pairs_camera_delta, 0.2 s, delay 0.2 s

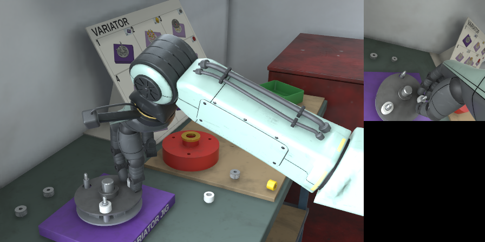R -85 95 734, 0 90 43, -37 -40 84, 15, tips 19 39 149, 31 73 150, 8 73 150, -13 48 79. Camera 1278, 0 -90 -43

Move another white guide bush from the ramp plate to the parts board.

position x=+0 y=+1 z=+1 rotation rx=+0.1 ry=+0.0 rz=+0.0 grip=-15 thumb thumb_x=+0 thumb_y=+8 thumb_z=-1 index index_x=-1 index_y=-3 index_z=+0 middle middle_x=+0 middle_y=-5 middle_z=-1 ring ring_x=+0 ring_y=+0 ring_z=+0
